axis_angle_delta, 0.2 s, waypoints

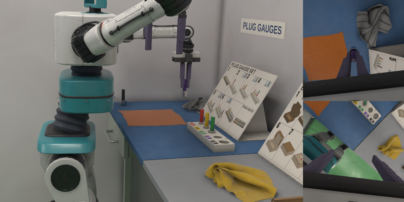R 300 -120 1198, 0 0 -100, 64 -77 0, 128. L 515 428 961, 1 0 -100, 100 10 1, 15. Base. Camera 42 -1530 1350, 15 96 -23, 99 -15 3

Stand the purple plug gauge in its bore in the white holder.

right position: 0.0 0.0 0.0
left position: 0.3 -4.1 3.2; rotation: 0.32 0.86 -0.39 0.2; gripper: 0.0
base: 0.0 0.0 0.0
